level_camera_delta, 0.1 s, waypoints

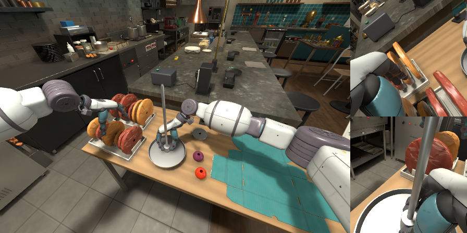R -46 565 393, -4 91 -41, -99 1 12, 26, tips 21 32 153, 30 79 154, 6 79 154. L -308 441 453, 1 100 1, -44 1 -90, 119, tips 21 14 152, 30 -130 153, 6 -130 155. Base. Head 6 41. Camera 624, 0 66 75, 100 0 0

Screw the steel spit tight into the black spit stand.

R500500500500582501486t501512497i500493498m500495498 L500499500500500500500t500500500i500500500m500500500 B500500500 E501500
